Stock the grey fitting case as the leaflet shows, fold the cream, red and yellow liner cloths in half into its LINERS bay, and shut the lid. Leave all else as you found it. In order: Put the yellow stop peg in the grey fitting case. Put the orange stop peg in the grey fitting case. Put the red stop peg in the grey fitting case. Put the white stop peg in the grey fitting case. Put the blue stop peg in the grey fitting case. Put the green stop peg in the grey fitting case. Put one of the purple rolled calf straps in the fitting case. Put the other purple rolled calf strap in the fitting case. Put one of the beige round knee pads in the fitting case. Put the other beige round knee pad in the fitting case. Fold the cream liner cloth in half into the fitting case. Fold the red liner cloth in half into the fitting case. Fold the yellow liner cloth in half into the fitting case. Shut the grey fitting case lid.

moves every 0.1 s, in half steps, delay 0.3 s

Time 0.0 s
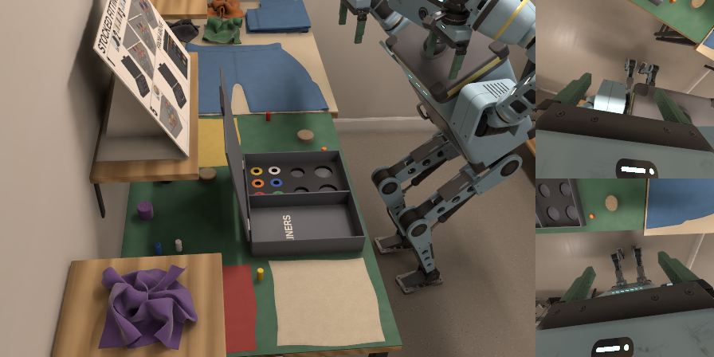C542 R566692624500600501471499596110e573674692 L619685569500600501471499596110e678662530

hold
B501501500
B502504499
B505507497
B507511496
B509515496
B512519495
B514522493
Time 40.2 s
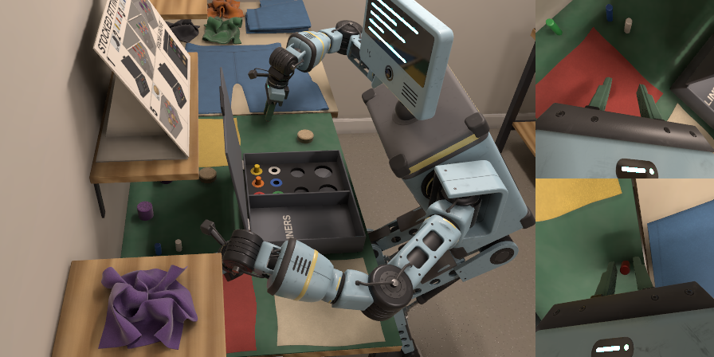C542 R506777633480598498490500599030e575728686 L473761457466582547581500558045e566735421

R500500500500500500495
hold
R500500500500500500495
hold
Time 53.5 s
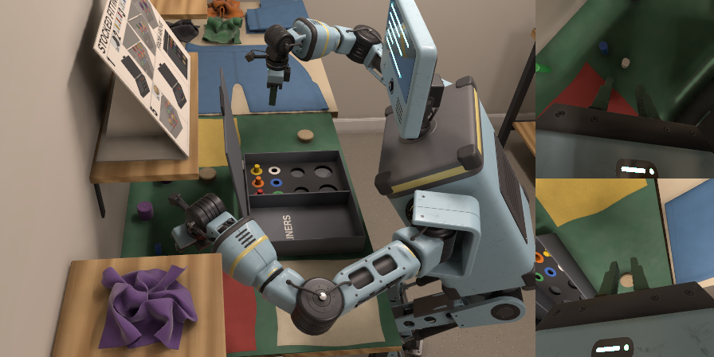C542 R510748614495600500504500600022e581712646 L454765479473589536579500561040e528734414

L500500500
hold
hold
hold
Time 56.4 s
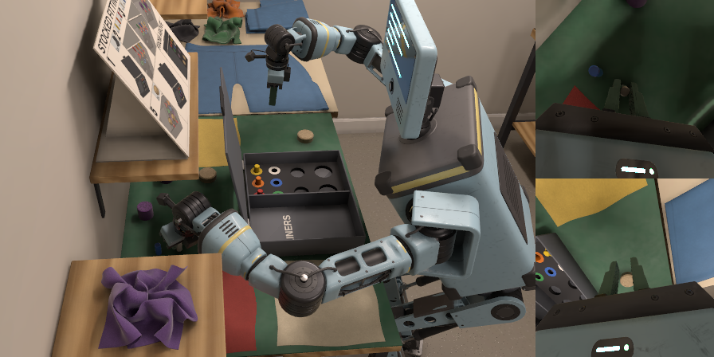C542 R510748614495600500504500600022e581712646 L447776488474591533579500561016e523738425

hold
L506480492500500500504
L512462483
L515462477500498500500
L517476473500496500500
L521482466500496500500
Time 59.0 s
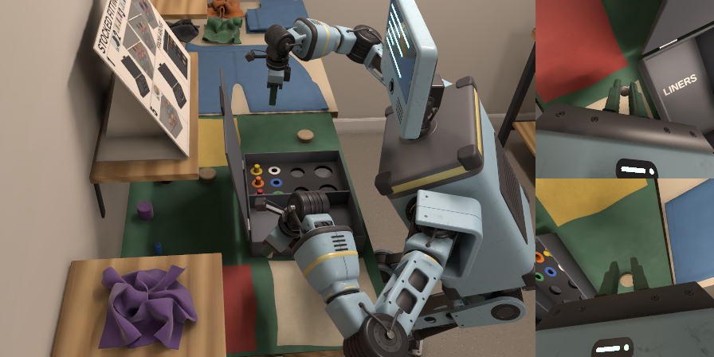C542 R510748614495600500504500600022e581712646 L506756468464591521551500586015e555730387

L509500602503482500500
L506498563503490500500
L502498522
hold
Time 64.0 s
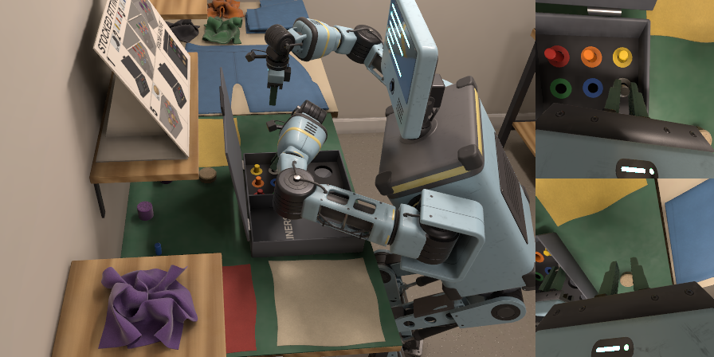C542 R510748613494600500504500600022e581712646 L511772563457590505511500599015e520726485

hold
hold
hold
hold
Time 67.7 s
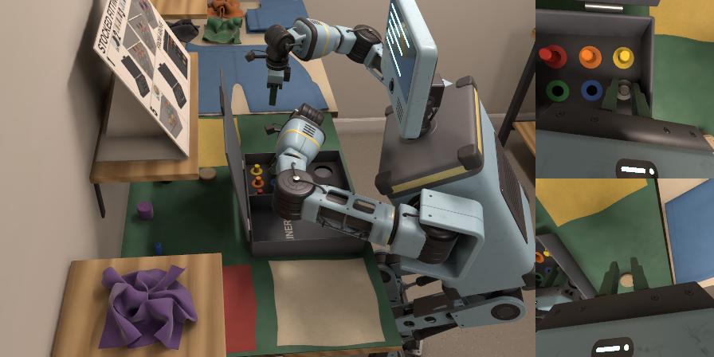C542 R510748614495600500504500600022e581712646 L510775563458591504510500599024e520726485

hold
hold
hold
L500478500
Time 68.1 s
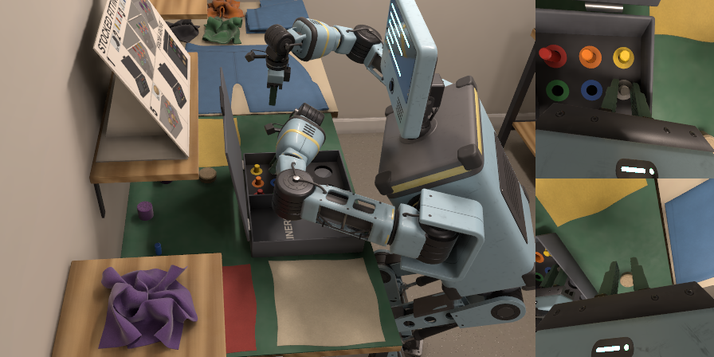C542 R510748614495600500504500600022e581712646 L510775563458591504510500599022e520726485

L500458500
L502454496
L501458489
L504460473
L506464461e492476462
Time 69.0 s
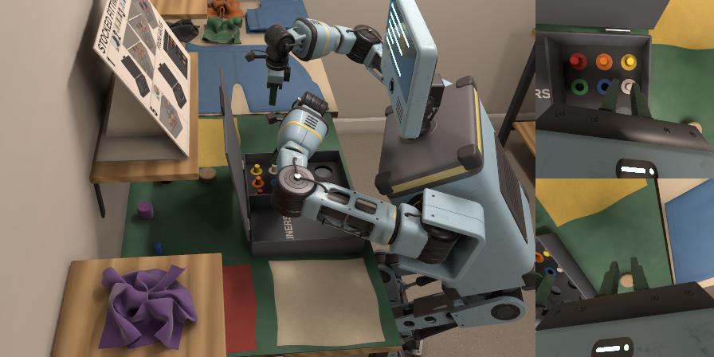C542 R510748614495600500504500600022e581712646 L511762558458591504511500599022e519719480

L501496442499506498500
L501498436499506498500
L500498432500508500500
L499498428500508500500e501498421
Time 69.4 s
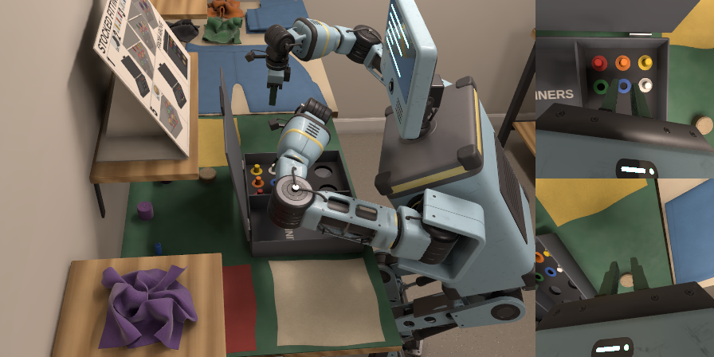C542 R510748614495600500504500600022e581712646 L512760547458590506514500599022e517719469

L499498420500508500500
L499498418500508500500
L496500414499508498500
L494500411499510498500
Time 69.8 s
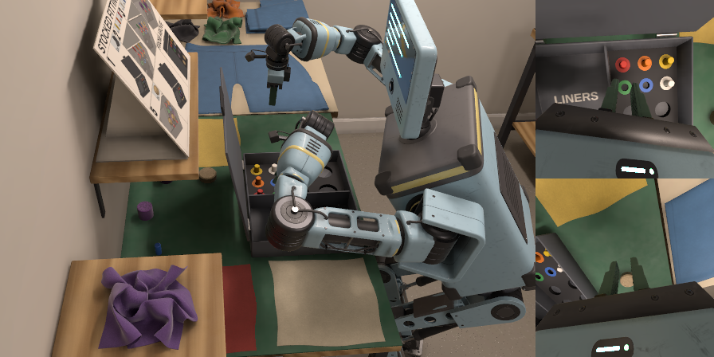C542 R510748614495600500504500600022e581712646 L512759532458590509520500598022e516719453

L495500410500510500500
L496500407498510501500
L494500406497510500500e552510397
L493500404499512498500e566506395
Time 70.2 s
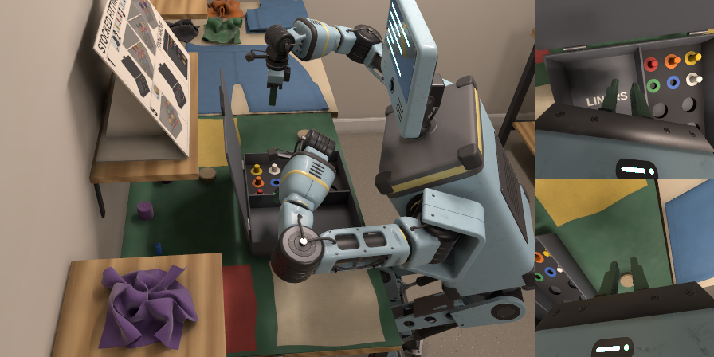C542 R510748614495600500504500600022e581712646 L511759513459591512527499596022e520722432

L491500398499514498500
L487500394498516501500
L485502398498516501500
L480500407499516498500
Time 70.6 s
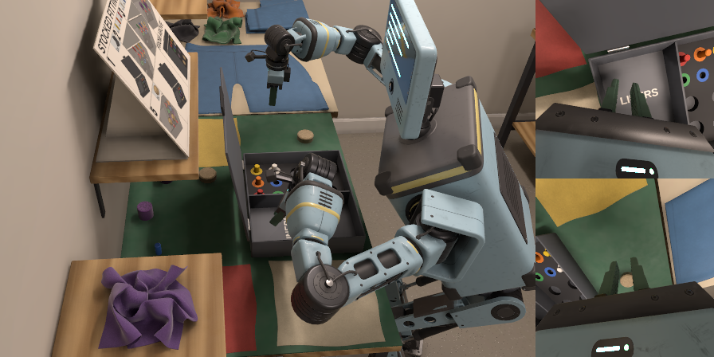C542 R510748614495600500504500600022e581712646 L510759492461591515535500594022e532724409

L469500429499514498500
L459502448498512501500
L440506459498512501500
L424510465500510500500
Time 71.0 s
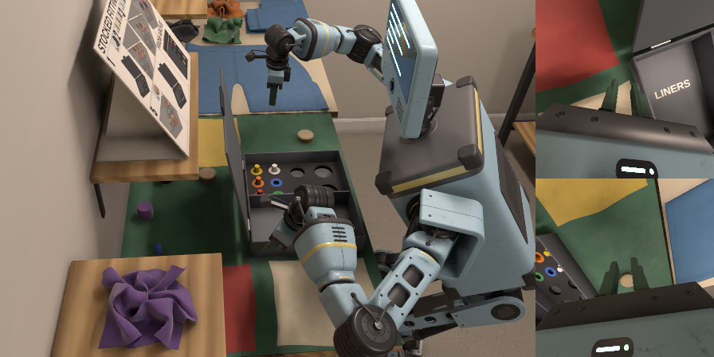C542 R510748614495600500504500600022e581712646 L507759470463591520546500589022e552728389

L412514472500508500500
L413514477498508501500
L444508486
hold
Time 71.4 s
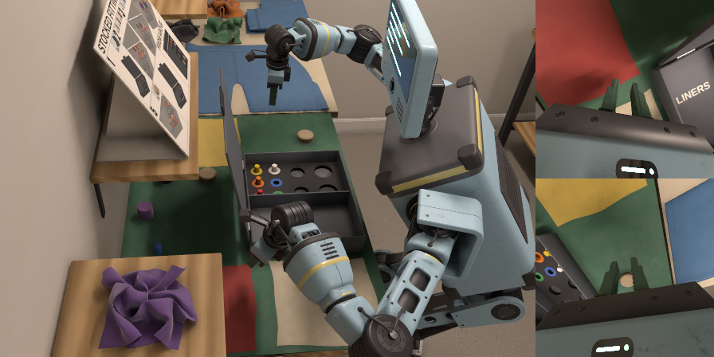C542 R510748614495600500504500600022e581712646 L495760460465591523554500584022e557730386

hold
L501500502
L494502499500500500518
L468506496500502500500e485494510
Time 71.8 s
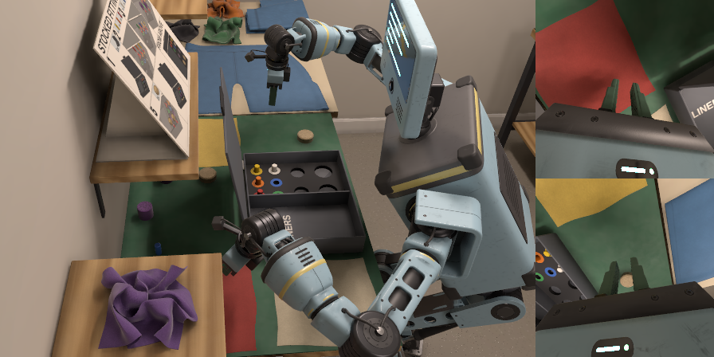C542 R509748614495600500504500600022e581712646 L482762457465591524557500582022e552731389

L440508493500504500500
L431508498
L434508505
L439506514500500500500
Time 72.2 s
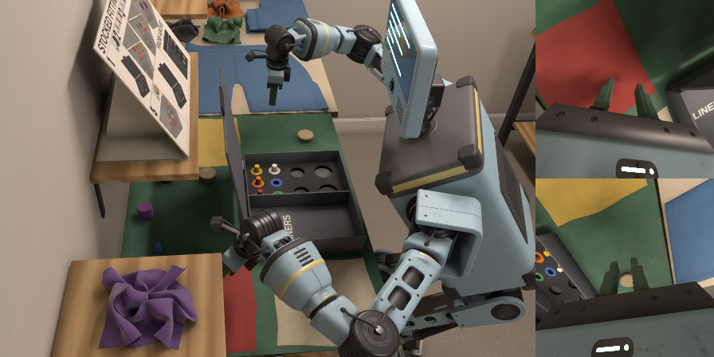C542 R510748614495600500504500600022e581712646 L480762456465591524558500582040e551730390

L443506522
L445506528
L448504531
L451504535e460492546
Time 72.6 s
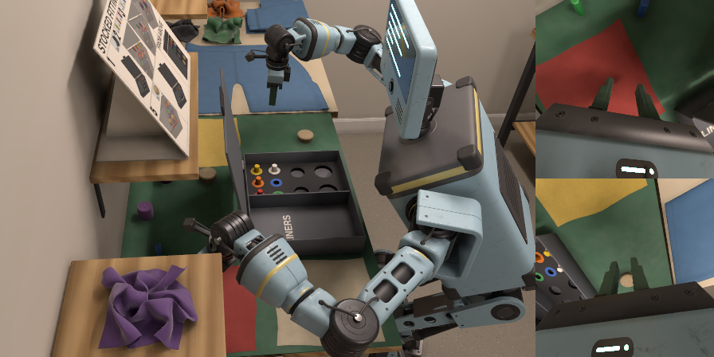C542 R510748614495600500504500600022e581712646 L465764457466591525559500581040e542731397

L454504538
L457502539
L459504542
L461504543
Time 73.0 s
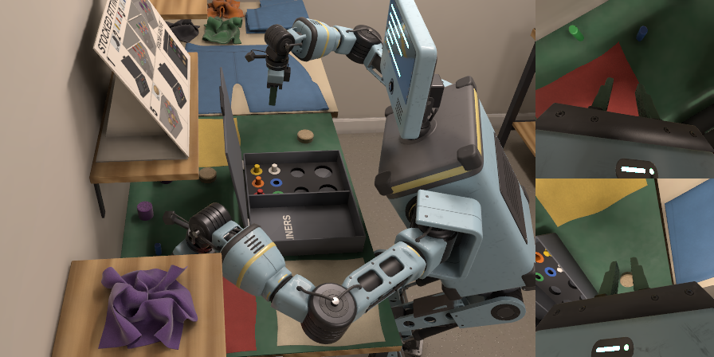C542 R510748614495600500504500600022e581712646 L453765464466591525559500581040e533731406

L462504545
L463502546
L469502544
L481500527500500500500
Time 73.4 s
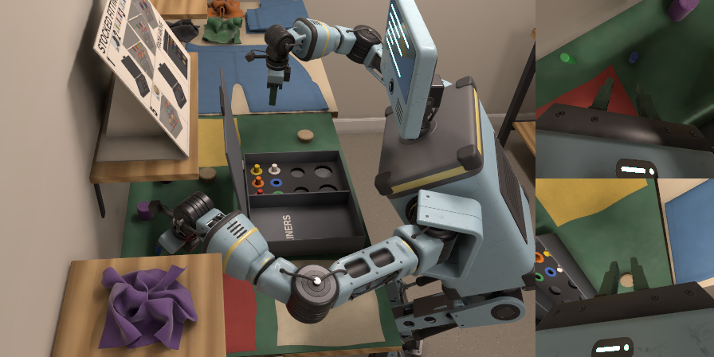C542 R510748614495600500504500600022e581712646 L444766473466591525559500581040e526730418

hold
hold
L500500500
hold
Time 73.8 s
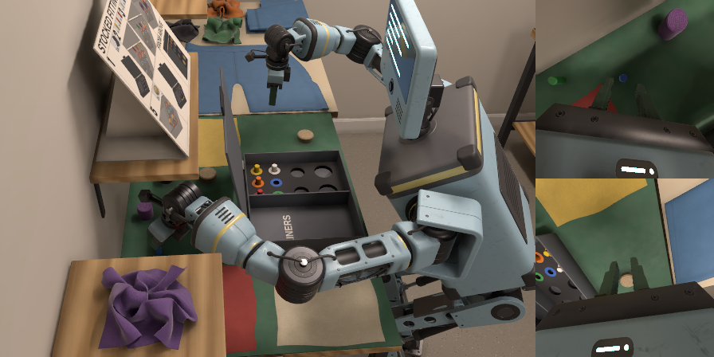C542 R510748614495600500504500600022e581712646 L438766482466591525559500581040e521730428

hold
hold
L497512503
L491524505
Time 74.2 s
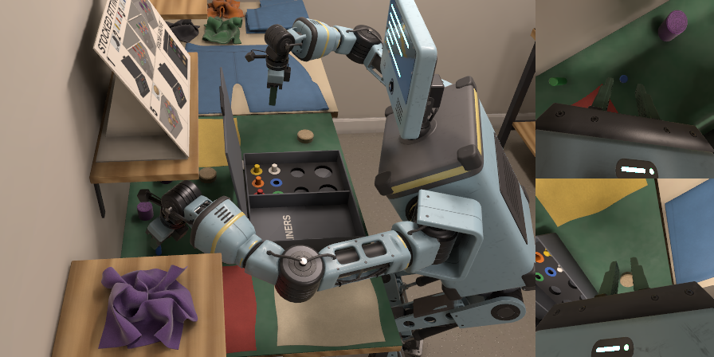C542 R510748614495600500504500600022e581712646 L437766482466591525559500581040e521730429

L488534507
L485536507
L487534506
L491526505
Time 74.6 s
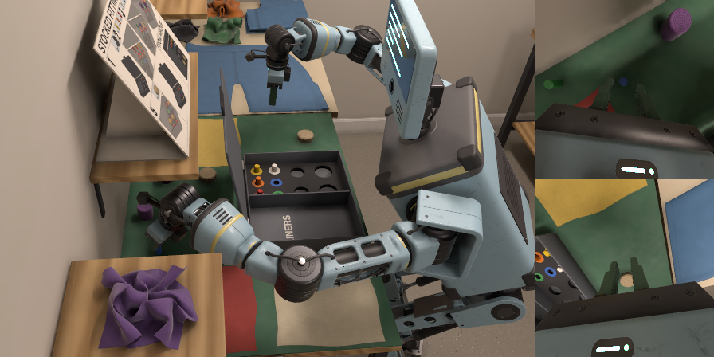C542 R510748614495600500504500600022e581712646 L436770482466591525559500581040e520731430

L495514504
hold
hold
hold
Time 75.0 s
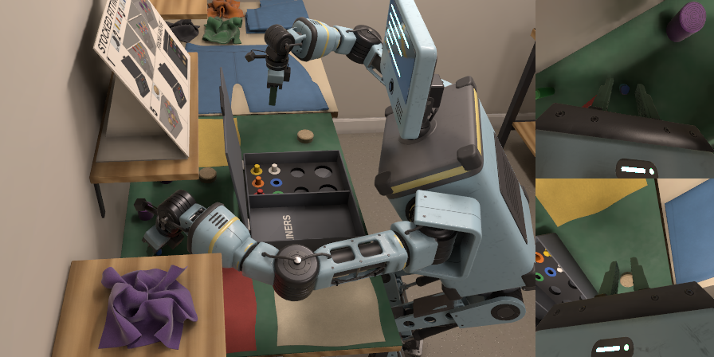C542 R510748614495600500504500600022e581712646 L434776484466591525559500581040e519734433

hold
L499500498500500500495
hold
L500500500500500500495
hold
L500500500500500500495
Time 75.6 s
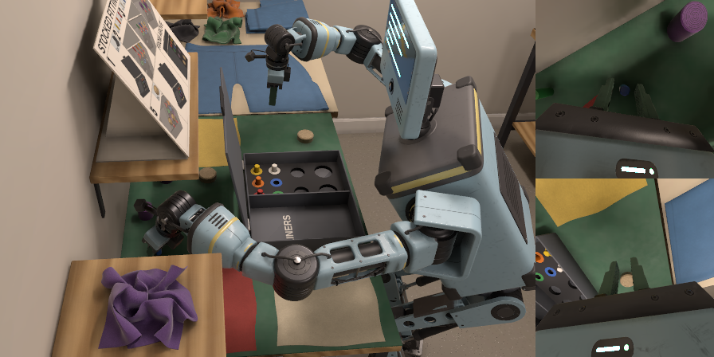C542 R510748614495600500504500600022e581712646 L433776484466591525559500581035e519735433

L500500500
L500500500500500500495
hold
L500500500500500500495
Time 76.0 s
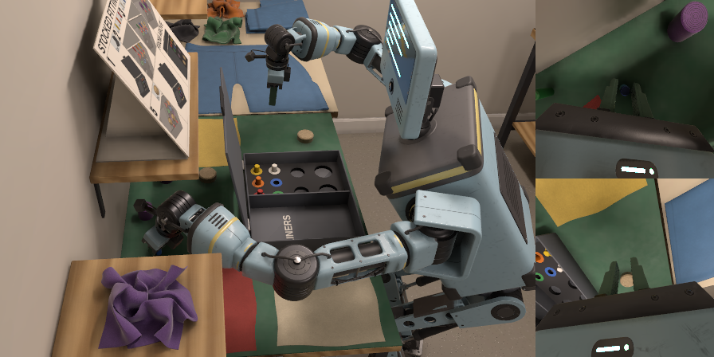C542 R510748614495600500504500600022e581712646 L433776484466591525559500581025e519735433

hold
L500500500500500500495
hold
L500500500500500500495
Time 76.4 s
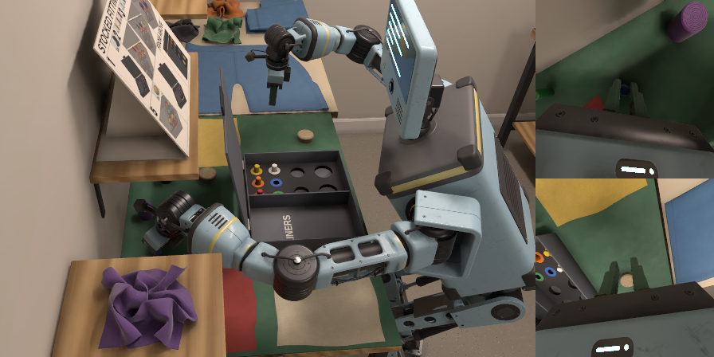C542 R510748614495600500504500600022e581712646 L433776484466591525559500581016e519735433

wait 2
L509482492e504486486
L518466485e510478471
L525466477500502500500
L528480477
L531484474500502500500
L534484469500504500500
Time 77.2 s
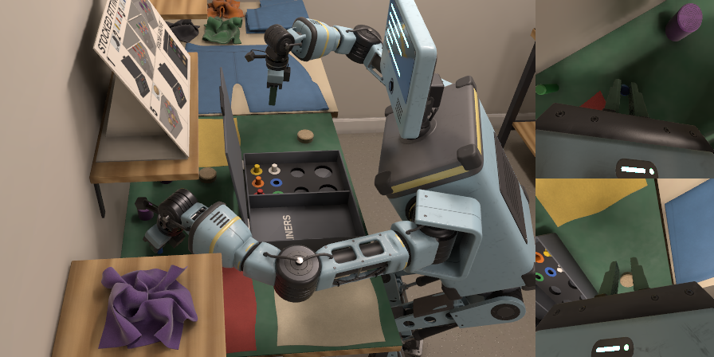C542 R510748614495600500504500600022e581712646 L435773482466591525559500581015e520732430

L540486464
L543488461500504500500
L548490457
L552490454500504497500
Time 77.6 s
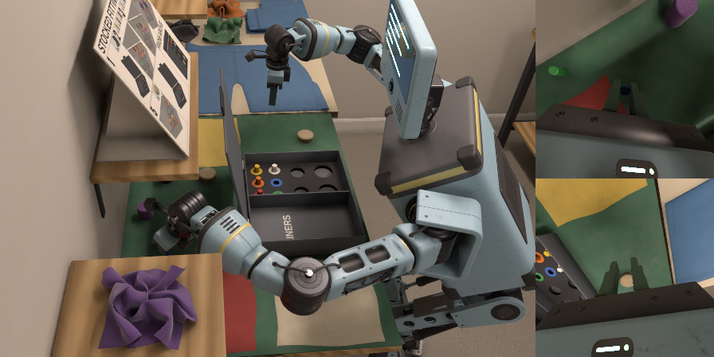C542 R510748614495600500504500600022e581712646 L442769476466590525560500580016e524731420

L558492454500504497500
L561492454500504500500e549494441
L566492458500506500500e553492442
L569490461
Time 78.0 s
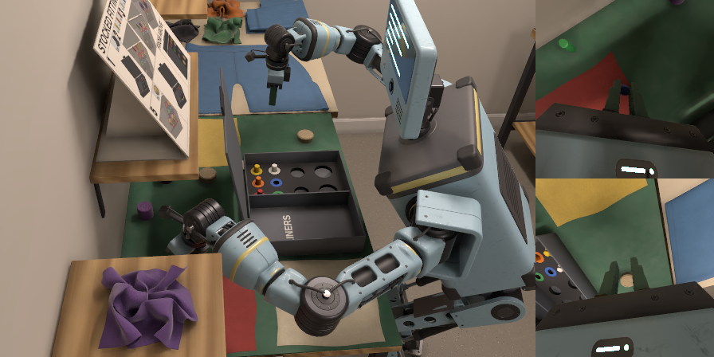C542 R510748614495600500504500600022e581712646 L453766467467591526562500578015e532732408

L572488471500504497500
L576488481499504498500
L577484496500500500500
L581480510502492499500
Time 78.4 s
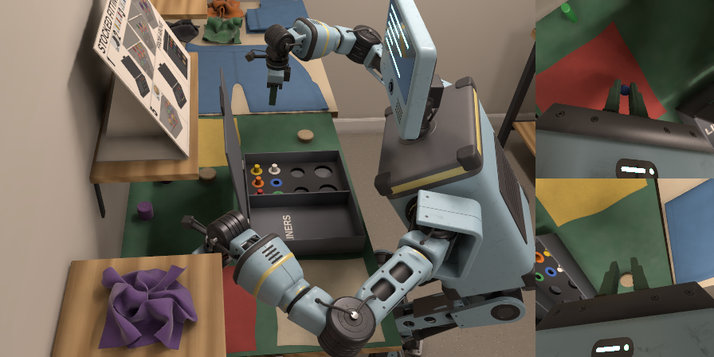C542 R510748614494600500504500600022e581712646 L467764458467590527565500576015e544731395

L589478522502488499500
L594478531500486500500
L588480536500484500500
L576484541502484499500e497486503
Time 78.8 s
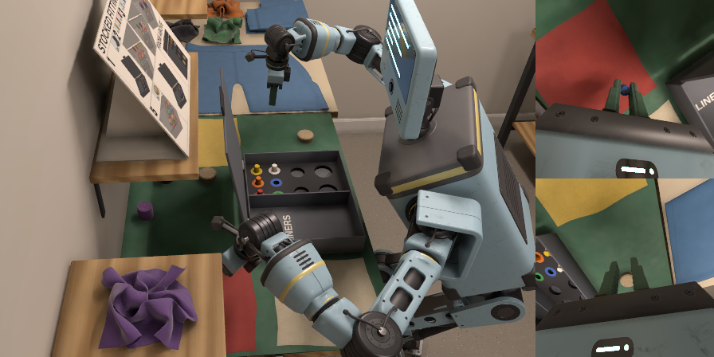C542 R510748614495600500504500600022e581712646 L485761456467591527564500577015e554730388

L555490550502484499500e474484516
L537494563502482499500
L524498582502482499500
L515498589500482500500
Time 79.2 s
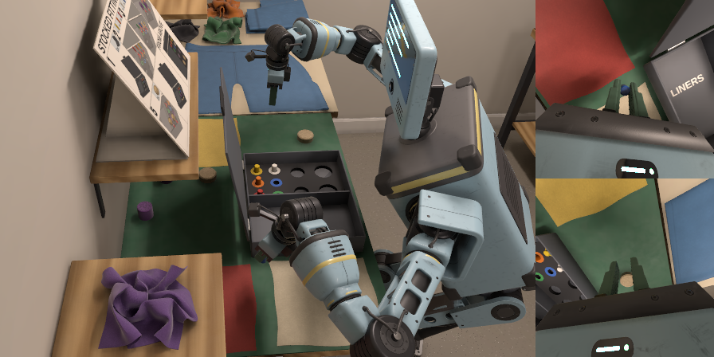C542 R510748614495600500504500600022e581712646 L504756464464590523555500584015e558728386

L507498559500488500500
hold
hold
hold
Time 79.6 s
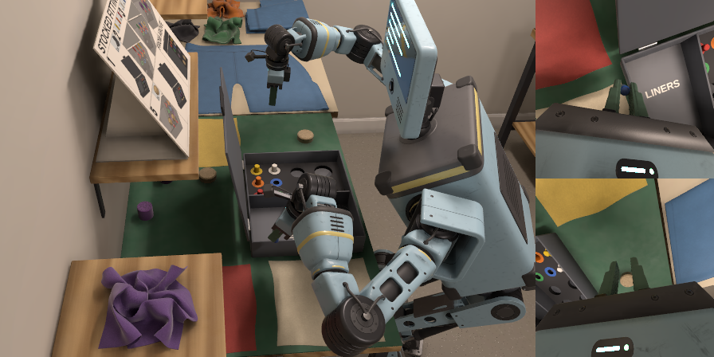C542 R510748614495600500504500600022e581712646 L510756480462591518543500590015e542726397

L503500544500492500500
L506500589500484500500e427478590
L508500603500484500500e425476607
L510500593501486502500e441480598
